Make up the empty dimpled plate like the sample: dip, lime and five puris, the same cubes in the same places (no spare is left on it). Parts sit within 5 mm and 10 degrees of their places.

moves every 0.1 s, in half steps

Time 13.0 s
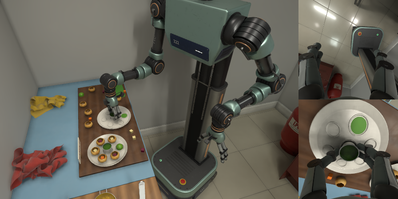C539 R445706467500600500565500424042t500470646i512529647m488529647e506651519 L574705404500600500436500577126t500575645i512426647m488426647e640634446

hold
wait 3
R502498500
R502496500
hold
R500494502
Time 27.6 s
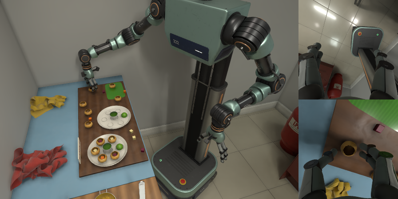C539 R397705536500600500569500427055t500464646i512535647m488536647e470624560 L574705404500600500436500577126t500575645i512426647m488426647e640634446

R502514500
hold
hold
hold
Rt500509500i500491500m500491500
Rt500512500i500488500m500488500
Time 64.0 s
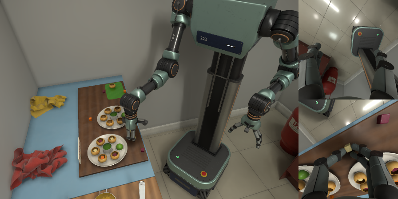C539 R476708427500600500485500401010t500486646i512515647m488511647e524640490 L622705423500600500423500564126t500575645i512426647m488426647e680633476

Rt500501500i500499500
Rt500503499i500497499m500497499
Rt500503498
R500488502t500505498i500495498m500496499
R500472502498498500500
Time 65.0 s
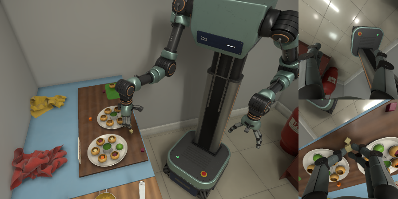C539 R469695441500600500488500401006t500487645i512515647m488506646e521644500 L622705422500600500423500564126t500575645i512426647m488426647e680633476

R446494603
R446498605502498500500
R446500607
R448500605500498500500
R450500600500498500500
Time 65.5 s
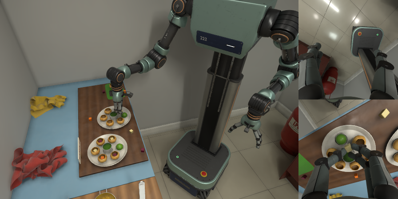C539 R455695468500600500490500401006t500487645i512515647m488506646e509644524 L622705423500600500423500564126t500575645i512426647m488426647e680634475

R455506592500496500500
R462512575
R478520546500498500500
R492526521500498500500
R500522504
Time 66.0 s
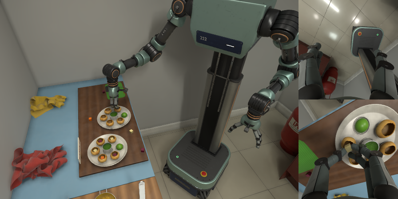C539 R448700482500600500492500400006t500487645i512515647m488506646e503640539 L622705423500600500423500564126t500575645i512426647m488426647e680634476

hold
hold
hold
hold
R500500500t500501500i500497499
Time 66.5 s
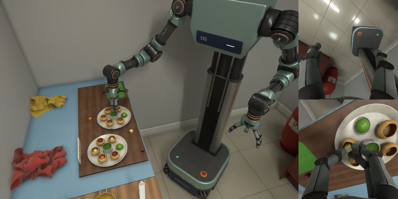C539 R448701482500600500492500400006t500487645i512515647m488506646e504641538 L622705423500600500423500564126t500575645i512426647m488426647e679634476

Rt500501500i500499500
Rt500499500i500502500m500502500
R502496502t500497500i500503500m500503500
R500484504500498500500t500496500i500504500m500505500
R497472508t500492500i500507500m500512501
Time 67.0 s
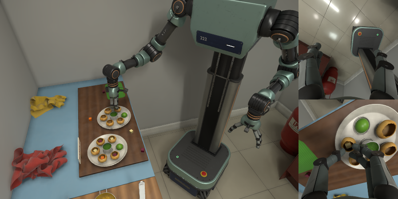C539 R447699482500600500493500400013t500484646i512518647m488510646e503640539 L622705423500600500423500564126t500575645i512426647m488426647e679634476

R484470529500498500500t500494500i500504500m500511501
R470476555500498500500m500509501
R454484580t500498500
R445492591500498500500
R440496599500498500500
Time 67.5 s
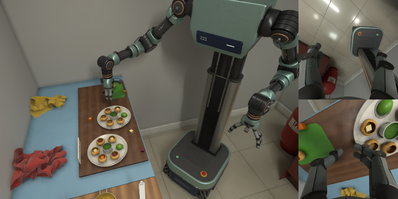C539 R436695500500600500495500400026t500478646i512521647m488520647e496632551 L622705423500600500423500564126t500575645i512426647m488426647e679634475

R442498597m500501500
R444498595500498500500
R442498597
R443506593500498500500
R449516584
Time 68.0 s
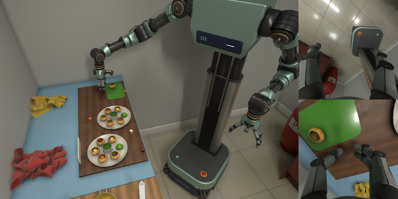C539 R421697525501600500496500400026t500478646i512521647m488521647e489619562 L622705423500600500423500564126t500575645i512426647m488426647e680633475

R466524555500496502500
R484526531
R497518510
hold
hold
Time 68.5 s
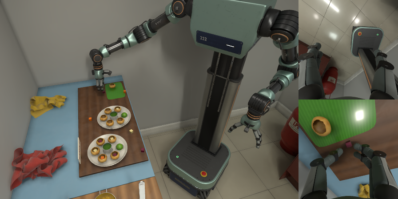C539 R417701531500600500498500400026t500478646i512521647m488521647e488620559 L622705423500600500423500564126t500575645i512426647m488426647e680634476

hold
hold
hold
R504496498
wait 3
R502510500500502500500
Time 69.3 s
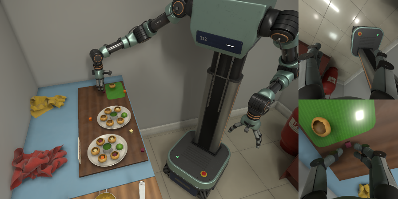C539 R417701531500600500498500400026t500478646i512521647m488521647e488620560 L622705423500600500423500564126t500575645i512426647m488426647e679634476

R502522500500504500500
R502530498500506500500
R500524500
R504514500500502500500
R502502500
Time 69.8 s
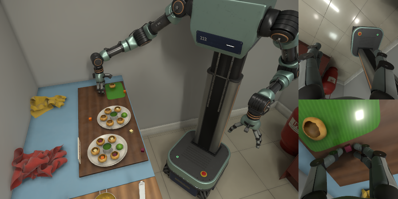C539 R417707531500600500494500400026t500478646i512521647m488521647e488623555 L622705423500600500423500564126t500575645i512426647m488426647e679634476

R502498500
hold
Rt500504500i500495500m500495500
Rt500505500i500494500
Rt500505500i500494500m500494500
Rt500505500i500494500m500494500
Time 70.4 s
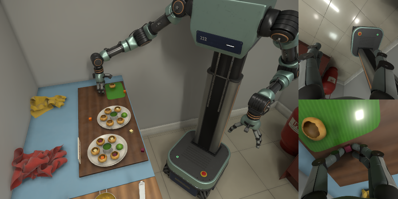C539 R417708530500600500494500400017t500482646i512516647m488516647e488623555 L622705423500600500423500564126t500575645i512426647m488426647e679634476

Rt500505500i500494500m500494500
Rt500505500m500495500
Rt500502499i500497499m500498499
Rt500504498i500496498m500498499
R502496500t500503498
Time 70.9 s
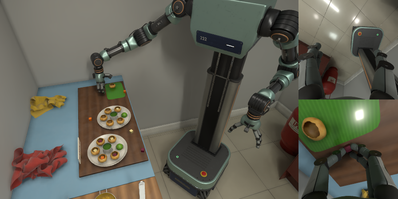C539 R417707531500600500494500400009t500486646i512513647m488510646e488623555 L622705423500600500423500564126t500575645i512426647m488426647e679634476

R502482500t500506498i500494498m500497499
R502466498t500505499i500493498
R507450483
R515444463500502500500t500504499
R523456434
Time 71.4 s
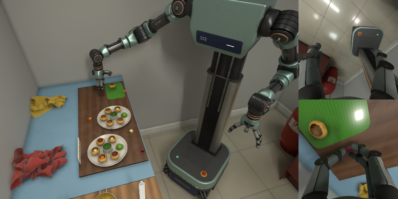C539 R418699527500600500494500400007t500487646i512513648m488508645e488620560 L622705423500600500423500564126t500575645i512426647m488426647e679634476

R529472411
R532486397
R533492393
R534496397
R534498395
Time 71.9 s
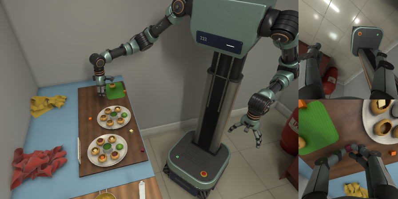C539 R426695501500600500493500400007t500487646i512513648m488508645e491629547 L622705423500600500423500564126t500575645i512426647m488426647e679634476

R534500397
R532504405
R528510421498502500500
R520516444
R510522473
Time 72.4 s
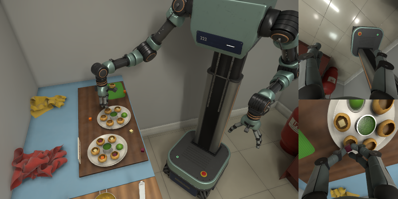C539 R433697479500600500492500400007t500487646i512513648m488508645e495636529 L622705422500600500423500564126t500575645i512426647m488426647e679634476

R504524494
R500514502
R502504502
hold
hold
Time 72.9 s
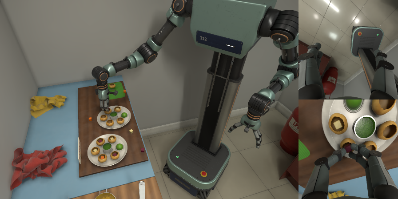C539 R434701478500600500492500400007t500487646i512513648m488508645e496636527 L622705423500600500423500564126t500575645i512426647m488426647e680633476

hold
hold
Rt500503499i500495498
Rt500501500i500498500
R500500502t500499500i500501500m500501500
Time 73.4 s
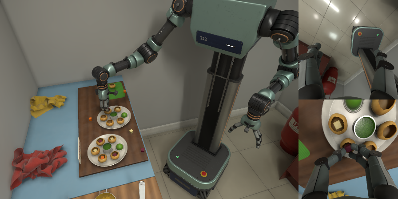C539 R434701478500600499492499400008t500486646i512514648m488508645e496636527 L622705423500600500423500564126t500575645i512426647m488426647e679634476

Rt500498500i500502500m500503500
Rt500497500i500504500m500504500
Rt500496500i500505500m500505500
Rt500493500i500508500m500510501
R502498500i500508499m500509501
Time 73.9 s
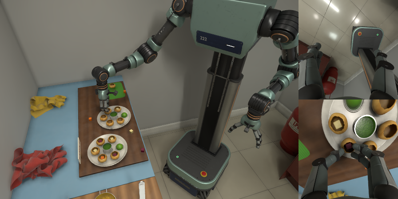C539 R434701478500600500492500400021t500480646i512520647m488516646e496636527 L622705423500600500423500564126t500575645i512426647m488426647e679634476

Rm500507501
Ri500501499
Ri500498500
Rm500501500
R502494502
R504482500
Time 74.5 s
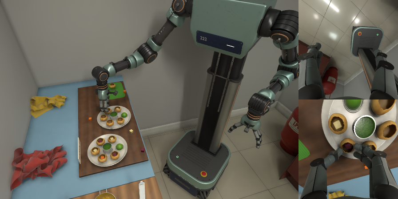C539 R434701478500600499492500400027t500478646i512521647m488521646e496636527 L622705423500600500423500564126t500575645i512426647m488426647e679634476

R508472495
R522470480502494500500
R541476461502486500500
R561484437500480500500
R572492428500478500500
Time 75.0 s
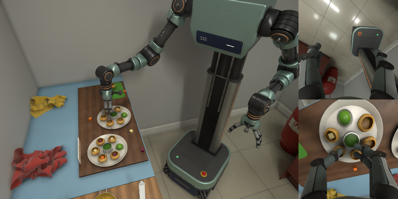C539 R443695468500600500503500400026t500478646i512521647m488521646e500639523 L622705423500600500423500564126t500575645i512426647m488426647e679634476

R578496421500476500500
R580496419500474500500
R578498421500476500500
R576500424500476500500
R572508426500476500500
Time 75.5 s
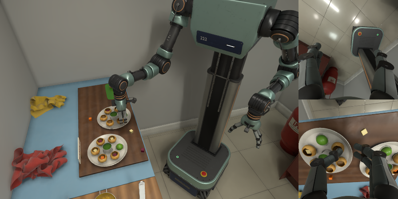C539 R463695447500600500525500403026t500478646i512521647m488521646e514644508 L622705423500600500423500564126t500575645i512426647m488426647e679634476

R567516432498476500500
R546526454500480500500
R524528478500484500500
R509516493500490500500
hold
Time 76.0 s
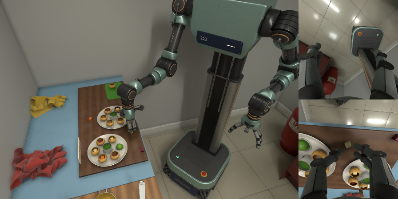C539 R472701438500600501539501408027t500478646i512521647m488521646e523644499 L622705423500600500423500564126t500575645i512426647m488426647e680633476

R500500502
hold
R500500502
R500510502
R500522502498502500500
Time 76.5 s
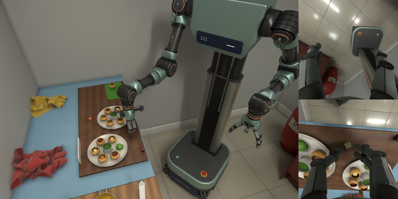C539 R472703438500600500539500408027t500478646i512521647m488521646e523644499 L622705423500600500423500564126t500575645i512426647m488426647e680633476

R500528502
R500526502500502500500
R500516502
hold
hold
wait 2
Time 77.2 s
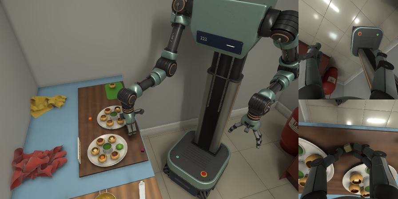C539 R472708438500600500538500407027t500478646i512521647m488521646e522644499 L622705423500600500423500564126t500575645i512426647m488426647e680633476

hold
R500498504
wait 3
Rt500506500i500495500m500495500
hold
Rt500506500i500495500
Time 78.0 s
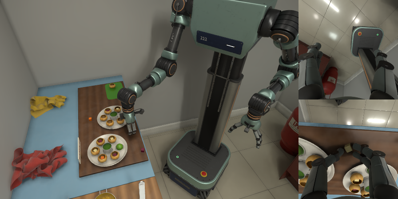C539 R472708438500600500538500407019t500482646i512518647m488518646e522644499 L622705423500600500423500564126t500575645i512426647m488426647e680633476

Rt500506500i500495500m500495500
Rt500506500i500495500m500495500
Ri500495500m500495500
Rt500502499i500498499m500499500
Rt500505497i500496498m500499499
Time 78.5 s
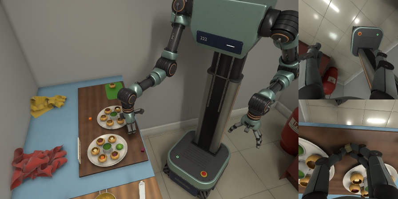C539 R472707438500600500538500407010t500487646i512515647m488512646e522644499 L622705423500600500423500564126t500575645i512426647m488426647e680633476

R500490502
R500472502t500506498i500494498m500498499
R489454507500506500500t500504499i500493498
R471444518500516500500
R445450535500526500500
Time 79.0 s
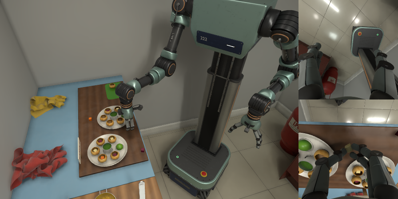C539 R469699440500600500533500406008t500488645i512515647m488510645e520644501 L622705422500600500423500564126t500575645i512426647m488426647e680633476

R422468549500532500500
R404484558500536500500
R401494562500538500500
R401496562500536500500
R405500560498530500500
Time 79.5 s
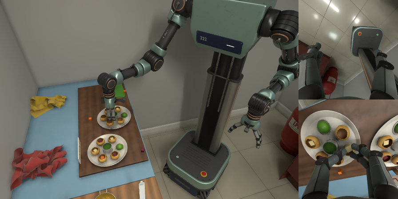C539 R445695454500600500502500400008t500488645i512515647m488510645e502638509 L622705423500600500423500564126t500575645i512426647m488426647e680633476

R414506553498520500500
R431512544500510500500
R458520527
R483524511
R498520504
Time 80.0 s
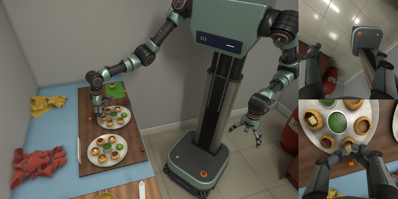C539 R429700463501600500492500400008t500488645i512515647m488510645e492631510 L622705423500600500423500564126t500575645i512426647m488426647e680633476

R504508500
hold
hold
Rt500503499i500495498
R500500500t500501500i500498500
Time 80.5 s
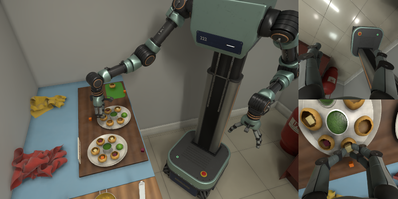C539 R429701463500600500492500400008t500488646i512515647m488510645e493632510 L622705423500600500423500564126t500575645i512426647m488426647e680633476

Rt500499500i500501500m500501500
R502500502t500498500i500502500m500503500
Rt500497500i500504500m500504500
Rt500496500i500505500m500505500
Rt500492500i500507500m500507501
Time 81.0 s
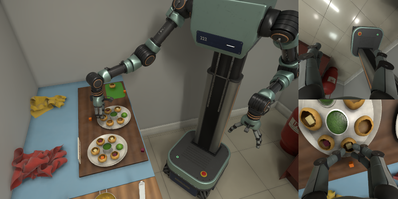C539 R429701463500600500492500400016t500484646i512518647m488514645e493632510 L622705423500600500423500564126t500575645i512426647m488426647e680633476

Ri500507500m500506501
Rt500496500
Ri500501500
Ri500497500
R502496500
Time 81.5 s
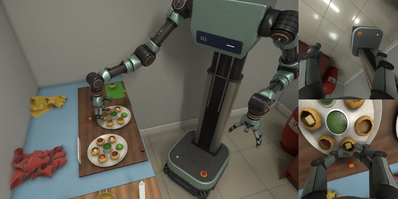C539 R429702463500600500492500400025t500479646i512522647m488519646e493632510 L622705423500600500423500564126t500575645i512426647m488426647e680633476

R502494500m500501501
R502482500
R500468502m500501500
R500450502
R502438502
